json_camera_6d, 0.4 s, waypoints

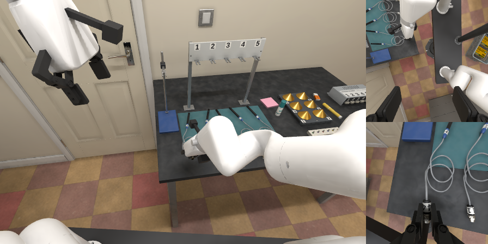R 39 123 718, -23 39 89, 95 -10 29, 15. L -184 -75 364, 22 74 64, -11 67 -74, 89. Camera 689, 0 -71 -71
{"right": {"position": [0.039, 0.123, 0.718], "rotation": [-0.209, -0.913, 0.350, 0.950, -0.104, 0.295], "gripper": 0.015}, "left": {"position": [-0.184, -0.075, 0.364], "rotation": [0.970, -0.089, -0.228, -0.112, 0.666, -0.737], "gripper": 0.089}}

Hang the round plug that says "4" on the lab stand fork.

{"right": {"position": [0.024, 0.074, 0.684], "rotation": [0.295, -0.865, 0.405, 0.889, 0.404, 0.215], "gripper": 0.000}, "left": {"position": [-0.184, -0.075, 0.364], "rotation": [0.970, -0.089, -0.228, -0.112, 0.667, -0.737], "gripper": 0.089}}
